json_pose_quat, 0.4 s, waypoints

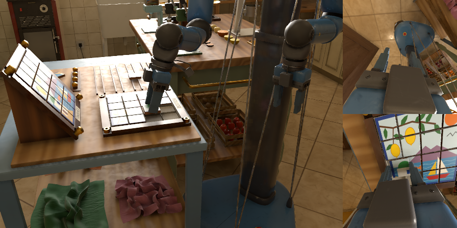R 474 -85 946, 22 -14 -96, -51 -86 1, 49. L 191 223 949, 0 0 -100, 0 -100 0, 56. Base. Camera 1085 626 1399, -62 -63 -46, -71 70 -1
{"right": {"position": [0.474, -0.085, 0.946], "rotation": [0.040, 0.955, -0.264, 0.127], "gripper": 0.049}, "left": {"position": [0.191, 0.223, 0.949], "rotation": [0.002, -1.000, 0.000, 0.002], "gripper": 0.056}, "base": [0.000, 0.000, 0.000]}

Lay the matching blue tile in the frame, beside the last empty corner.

{"right": {"position": [0.478, -0.071, 0.942], "rotation": [0.036, 0.956, -0.264, 0.127], "gripper": 0.045}, "left": {"position": [0.190, 0.223, 0.949]}}
